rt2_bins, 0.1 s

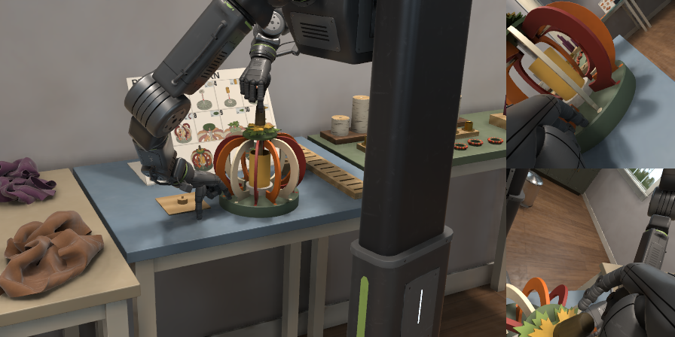R 352 -17 1050, -1 0 -100, -50 87 0, 14, tips 4 21 105, 22 56 105, 6 37 60, -8 35 53, -18 33 48. L 357 121 824, 0 -28 -96, 2 96 -28, 56, tips 13 7 104, 13 -87 104, 5 -36 62, -8 -33 56, -18 -33 50. Base. Camera -823 1020 1472, 71 -61 -35, -65 -76 1

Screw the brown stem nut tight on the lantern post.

0 128 128 128 128 128 128 246 130 129 128 127 126 128 128 128 128 128 128 128 128 128 128 128 128 128 128 128 128 126 128 128 128 128 128 128 128 128 128 128 128 128 128 128 128 128 128 128
